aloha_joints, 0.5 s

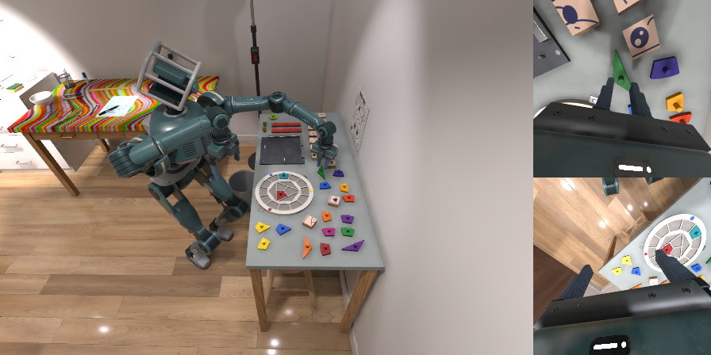R joints 134 33 -103 97 -52 98 -117, 398 -123 282, 0 0 -100, 0 100 0, 110. L joints 96 32 -104 51 -79 85 104, 612 301 50, 0 0 -100, 100 -8 0, 28. Torso joints 277. Base. Camera 953 -677 967, -41 59 -70, 85 53 -4
[1.684, 0.555, -1.815, 0.892, -1.379, 1.492, 1.808, 0.26, 2.342, 0.568, -1.796, 1.692, -0.911, 1.703, -2.047, 1.00, 0.277, 0.000, 0.000, 0.000]

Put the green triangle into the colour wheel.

[1.657, 0.565, -1.815, 0.907, -1.384, 1.460, 1.812, 0.20, 2.341, 0.568, -1.796, 1.692, -0.911, 1.703, -2.047, 1.00, 0.277, 0.000, 0.000, 0.000]
